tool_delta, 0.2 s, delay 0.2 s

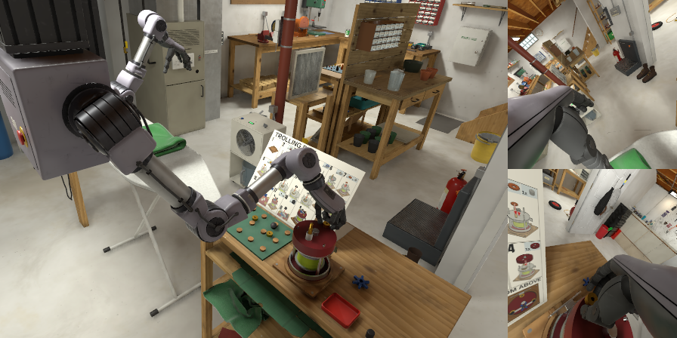R 273 647 801, 0 100 0, 92 0 -39, 25, tips 16 27 124, 22 67 125, 5 67 125, -11 40 66, -27 38 59. L -308 389 1479, 0 100 0, -73 0 -68, 96, tips 15 12 123, 26 -105 124, 5 -106 125, -16 -106 122, -40 -102 103. Base. Camera 805, 4 51 86, 100 -7 0

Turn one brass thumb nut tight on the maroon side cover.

R499499502500501452492t499504500i500496500m500494500r500500500l500499500 L500500500t500500500 B500500500
